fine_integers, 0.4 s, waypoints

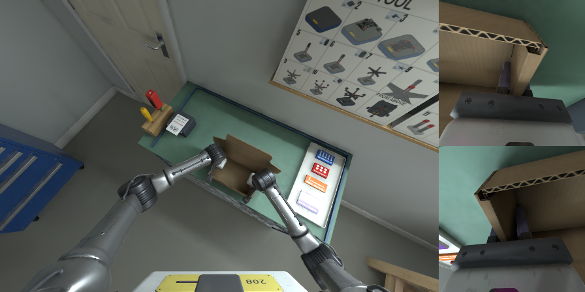R 321 -178 29, -1 0 -100, 49 87 0, 18. L 434 18 22, 0 -1 -100, 49 87 0, 9. Base. Head 0 69. Camera 216 1 852, 36 0 -93, 0 -100 0
32105,-17806,2920,-7939,-30321,-44,1824,43400,1751,2227,7944,30353,-84,929,0,0,0,-16,12010

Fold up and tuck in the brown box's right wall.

31946,-18209,3162,-7807,-30355,-43,712,43174,1668,952,7976,30453,1,837,1,0,1,-22,12006
